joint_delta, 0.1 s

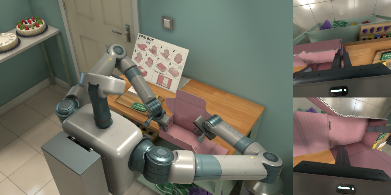R joints 72 49 -91 117 64 -47 78, 595 -111 48, 31 50 -81, 0 85 53, 0. L joints 98 18 -124 123 57 -67 117, 529 61 27, 35 0 -94, -1 100 0, 8. Torso joints 710. Base. Camera -467 -660 1301, 59 49 -64, 61 -79 -5

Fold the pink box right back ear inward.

R503576492498667539335500 L500501500499503504495496 B500500500
